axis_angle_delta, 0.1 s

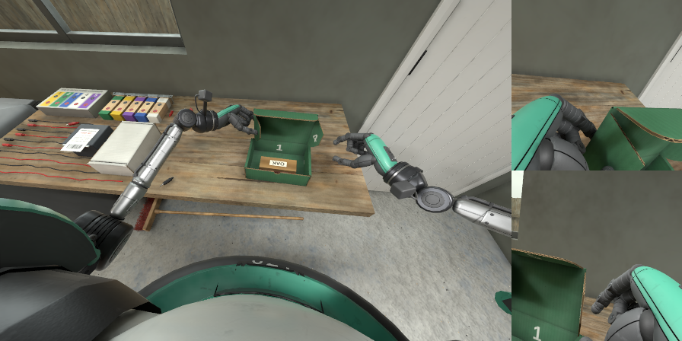R 441 -173 161, 41 65 -64, 81 6 58, 17, tips 15 25 124, 16 69 126, 6 43 74, -10 41 66, -22 39 59. L 532 73 139, -5 -86 -51, -100 8 -4, 17, tips 15 -25 124, 15 -70 126, 6 -43 74, -10 -40 66, -21 -39 60. Base. Head 8 53. Camera 93 10 528, 56 8 -82, 14 -99 -1

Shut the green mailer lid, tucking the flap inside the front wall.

right position: 1.0 -1.0 0.3; rotation: 0.76 0.46 0.46 8.6; gripper: 1.7; thumb: 0.0 0.0 0.0; index: 0.0 0.0 0.0; middle: 0.0 0.0 0.0; ring: 0.0 0.0 -0.1; little: 0.0 0.0 0.0
left position: -0.3 -0.2 0.9; rotation: 0.10 0.97 0.23 2.1; gripper: 1.6; thumb: 0.0 0.0 0.0; index: 0.0 0.0 -0.1; middle: 0.0 0.0 0.0; ring: 0.0 0.0 0.0; little: 0.0 0.0 0.0
base: 0.0 0.0 0.0
